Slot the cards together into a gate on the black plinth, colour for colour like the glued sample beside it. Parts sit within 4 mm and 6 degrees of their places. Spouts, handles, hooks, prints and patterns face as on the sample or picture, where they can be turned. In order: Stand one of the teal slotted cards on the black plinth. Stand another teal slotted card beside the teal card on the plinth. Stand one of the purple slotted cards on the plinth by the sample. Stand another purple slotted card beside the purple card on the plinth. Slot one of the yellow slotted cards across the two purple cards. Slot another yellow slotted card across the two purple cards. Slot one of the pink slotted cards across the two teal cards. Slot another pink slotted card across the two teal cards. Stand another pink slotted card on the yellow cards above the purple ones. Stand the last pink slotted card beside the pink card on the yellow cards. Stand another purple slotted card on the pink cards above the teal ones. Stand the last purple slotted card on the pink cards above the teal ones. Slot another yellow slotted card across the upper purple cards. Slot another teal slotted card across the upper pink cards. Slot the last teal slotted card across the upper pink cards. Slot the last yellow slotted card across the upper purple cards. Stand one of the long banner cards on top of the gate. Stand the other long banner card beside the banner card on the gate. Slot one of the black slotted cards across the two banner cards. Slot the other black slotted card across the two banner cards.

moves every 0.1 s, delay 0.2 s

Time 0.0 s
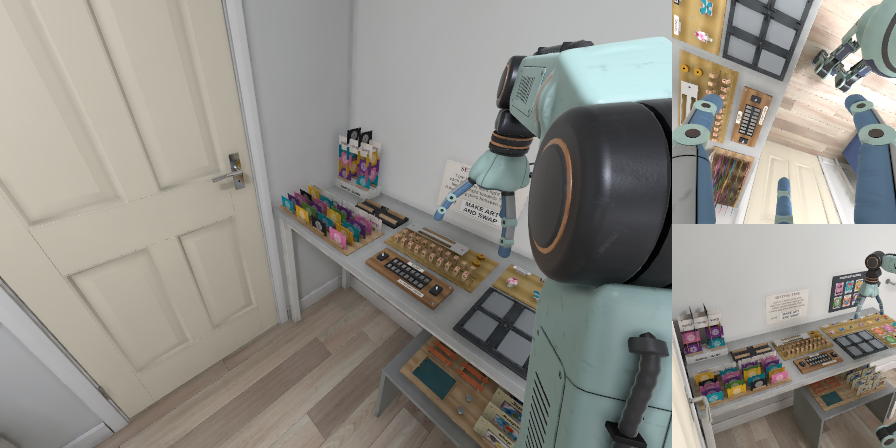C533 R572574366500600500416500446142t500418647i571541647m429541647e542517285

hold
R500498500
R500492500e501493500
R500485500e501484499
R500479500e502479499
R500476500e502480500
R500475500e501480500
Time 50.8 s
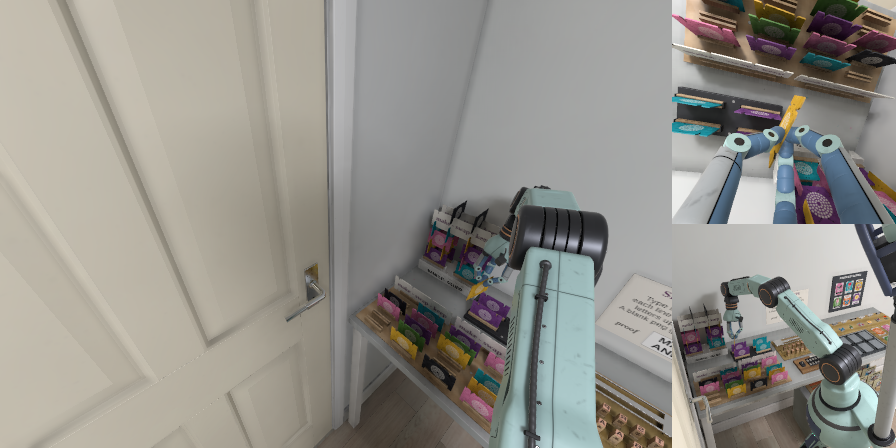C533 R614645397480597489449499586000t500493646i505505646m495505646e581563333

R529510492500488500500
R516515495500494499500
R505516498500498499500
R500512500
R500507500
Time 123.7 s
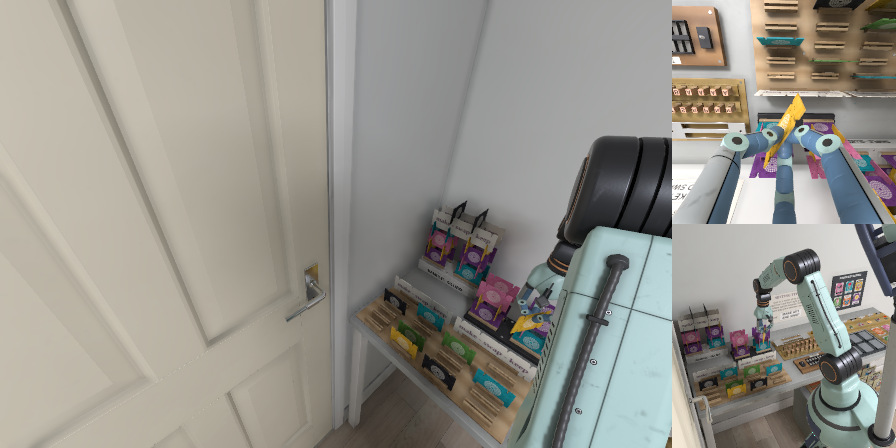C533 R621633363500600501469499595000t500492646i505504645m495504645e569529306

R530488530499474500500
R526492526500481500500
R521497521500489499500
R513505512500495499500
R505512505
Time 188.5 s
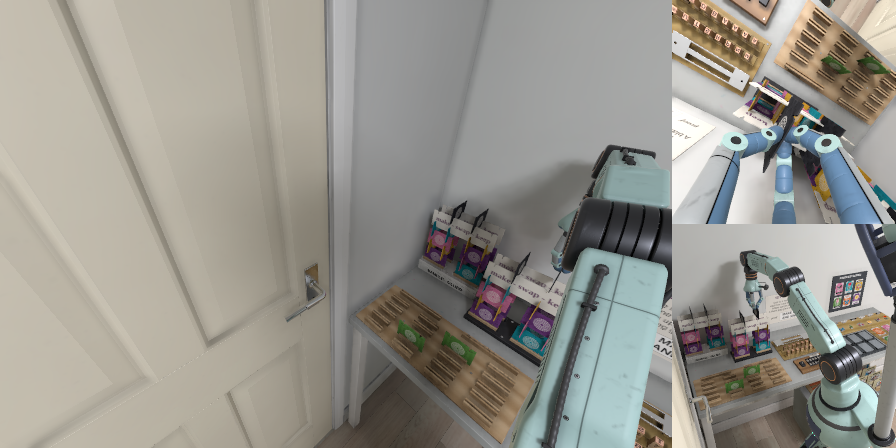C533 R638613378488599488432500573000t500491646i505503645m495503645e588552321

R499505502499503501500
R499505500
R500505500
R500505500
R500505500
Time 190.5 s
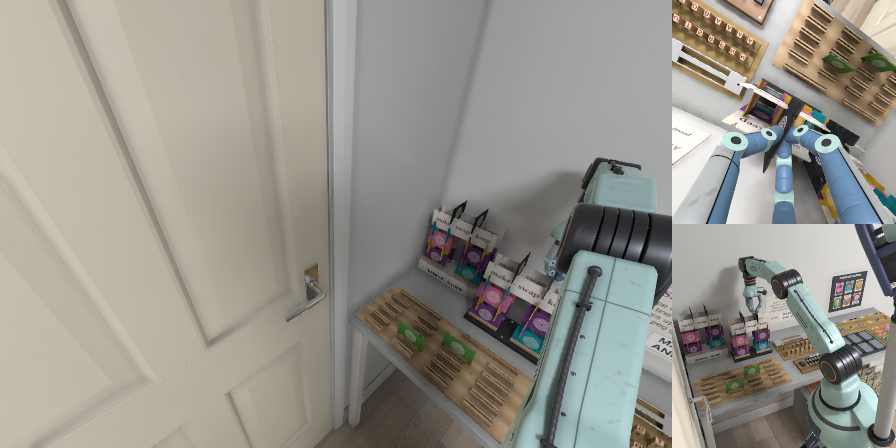C533 R638621379487598485434502575000t500491646i505503645m495503645e588555323

R500499500t500496500i503502500m497502500
R500497500t500490500i510505500m491505500
R500495500t500485500i512507500m488506500
R500490500t500491500i511506500
R500483500
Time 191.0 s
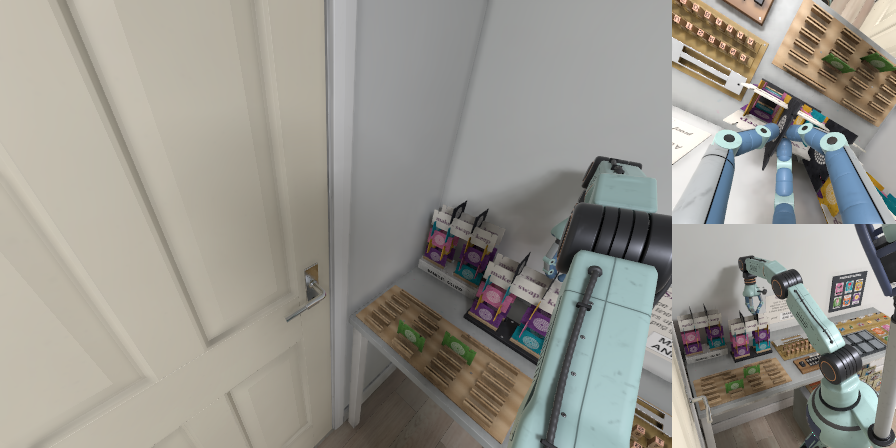C533 R638619379487598485434502575013t500483646i511507646m489507646e588555323

R495476495501500498500m497502501
R487472486504500496500
R476476477506500494500
R468486468507501493500
R465495465507500493500i500500501
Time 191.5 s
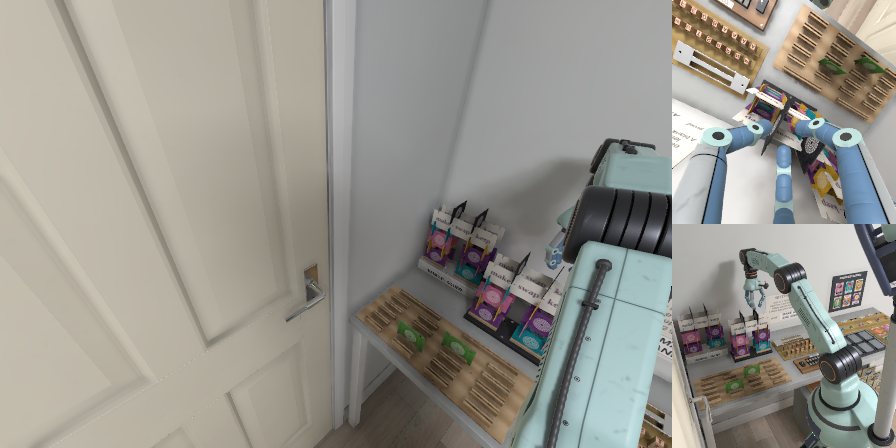C533 R632607374492599491434502575030t500476646i520512646m480511647e579540314

R468498467505500495500
R475499474503500498500
R482500481
R488500488
R493500493
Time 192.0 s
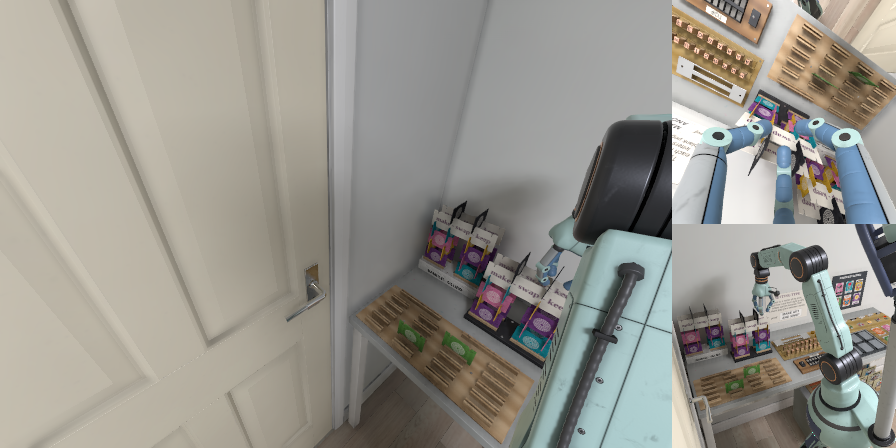C533 R618606360500600500435500576031t500476646i520512647m480511647e562523298

R497500497
R499500499
hold
hold
hold
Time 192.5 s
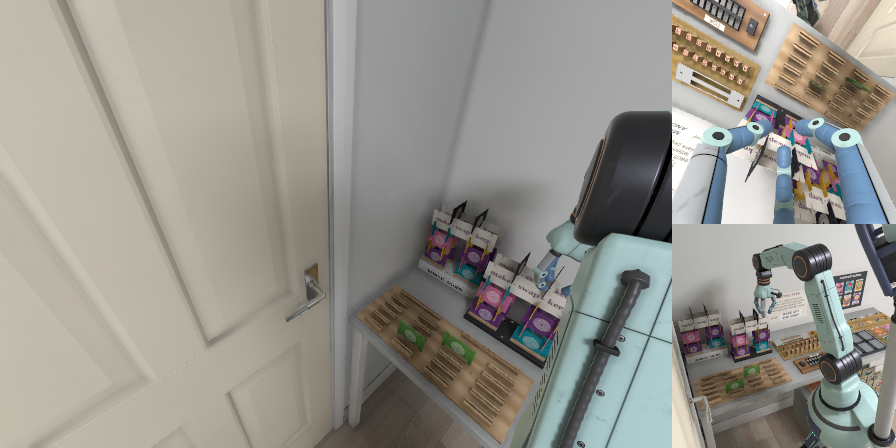C533 R615606357500600500435500576031t500476646i520512647m480511647e558521294

hold
hold
hold
hold
hold
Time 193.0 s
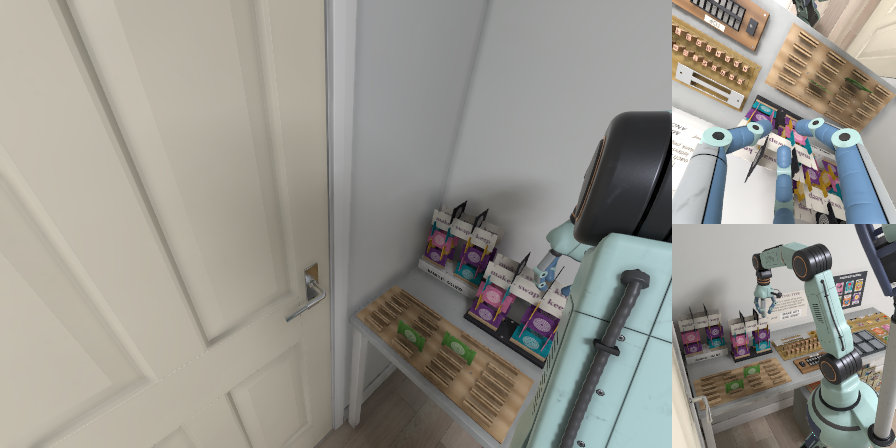C533 R615606357500600499435500576031t500476646i520512647m480511647e559521295

done
